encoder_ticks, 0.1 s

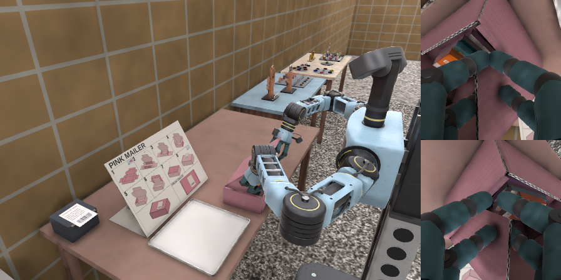R joints 78 60 -78 135 80 -68 -53, 396 -88 116, 24 41 -88, -63 75 18, 3, tips 19 -6 129, 19 13 129, -19 17 131, -19 -2 129. L joints 109 76 -108 137 -89 59 118, 392 160 121, 25 -40 -88, 57 80 -20, 0, tips 19 5 130, 19 -8 131, -19 -4 130, -19 15 130. Torso joints 602. Base. Camera 90 1034 789, 43 -78 -46, -88 -48 -2
2937,2736,1165,3580,2959,1276,1445,3,19,-6,129,19,13,129,-19,17,131,-19,-2,129,3288,2917,815,3611,1041,2718,3391,0,19,5,130,19,-8,131,-19,-4,130,-19,15,130,602,0,0,2048

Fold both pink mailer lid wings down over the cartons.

2936,2736,1165,3579,2961,1278,1440,0,19,-1,127,19,6,126,-19,4,126,-19,9,123,3288,2914,815,3608,1043,2718,3389,0,19,4,130,19,-4,130,-19,-1,129,-19,12,129,601,0,0,2048
